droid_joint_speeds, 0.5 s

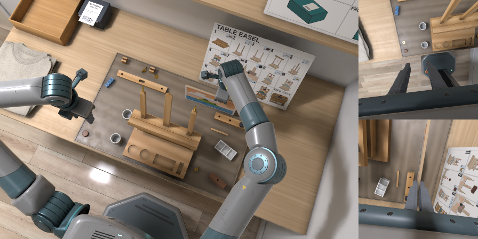R joints 114 12 -123 66 -56 77 -52, 729 -90 168, 0 0 -100, 100 9 0, 5. L joints 151 56 -113 122 132 -99 66, 390 298 366, 0 0 -100, 7 -100 0, 44. Torso joints 613. Camera 235 -135 1455, 25 12 -96, 43 -90 0

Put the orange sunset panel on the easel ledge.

[0.25, 0.32, 0.00, 0.27, 0.03, 0.15, -0.06, 1.00, 0.00, 0.00, 0.00, 0.00, 0.00, 0.00, 0.00, 0.66, 0.002]
